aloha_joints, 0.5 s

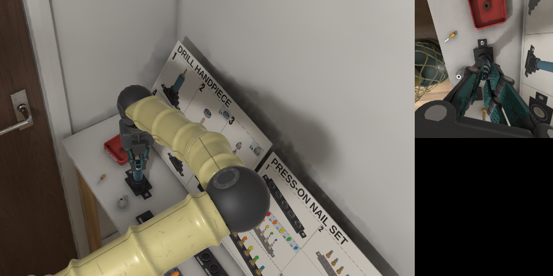R joints 113 30 55 108 104 63 -159, 694 -66 122, 0 1 -100, 74 -68 -1, 12. Torso joints 701. Camera -33 -706 1505, 52 31 -80, 58 -81 7
[1.973, 0.528, 0.966, 1.892, 1.808, 1.101, -2.770, 0.11, 0.701]

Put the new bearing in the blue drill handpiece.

[1.957, 0.523, 0.958, 1.888, 1.794, 1.088, -2.766, 0.00, 0.701]
